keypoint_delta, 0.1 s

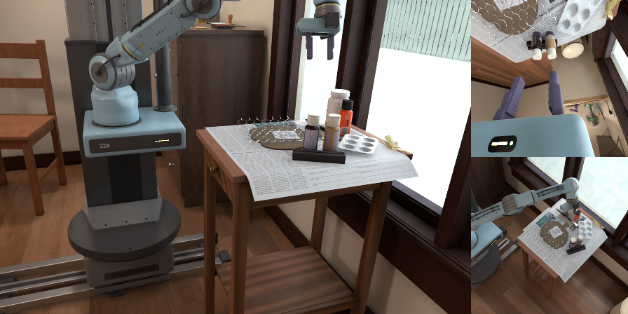R 241 114 986, 3 92 -39, 100 0 9, 42. Base. Camera 833, 1 38 92, 100 -3 0

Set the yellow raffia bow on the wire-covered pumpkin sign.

R500500500 B500503500
